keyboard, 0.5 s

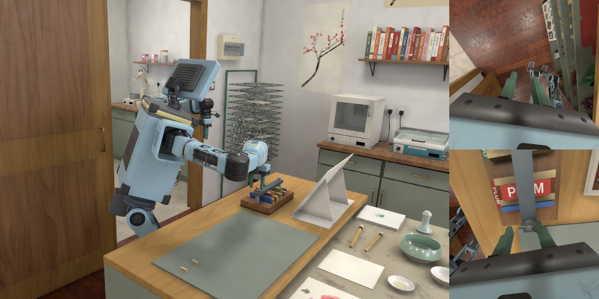R 185 620 1630, -1 100 1, 87 1 -50, 46. L -101 502 2165, 0 100 0, 33 0 -94, 30. Base. Camera 742, 1 26 97, 100 -4 0

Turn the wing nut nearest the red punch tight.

R> d9 f1 s3 q11
